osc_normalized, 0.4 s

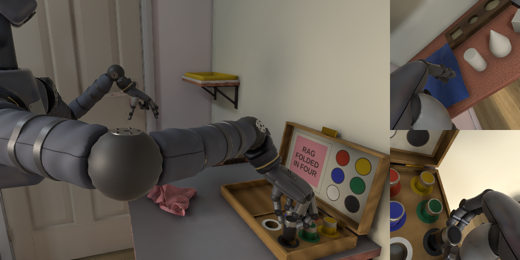R 669 -338 859, 0 0 -100, 76 -65 0, 22, tips 15 28 124, 24 65 125, 6 65 125, -10 42 56, -22 42 51. L 431 430 950, 0 0 -100, -100 0 0, 96, tips 15 12 123, 23 -106 124, 6 -106 125, -10 -40 67, -21 -39 60. Base. Camera 307 -790 1216, 28 92 -26, 96 -29 0

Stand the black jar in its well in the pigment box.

[-0.002, 0.003, -0.012, -0.002, -0.011, -0.002, 0.84, 0.000, 0.000, 0.000, 0.000, 0.000, 0.000, 0.000, 0.000, 0.000, 0.000, 0.000, 0.000, 0.000, 0.000, 0.000, 0.000, 0.000, 0.000, 0.000, 0.000, 0.000, -1.00, 0.000, 0.000, 0.000, 0.000, 0.000, 0.000, 0.000, 0.000, 0.000, 0.000, 0.000, 0.000, 0.000, 0.000, 0.000, 0.000, 0.000, 0.000]
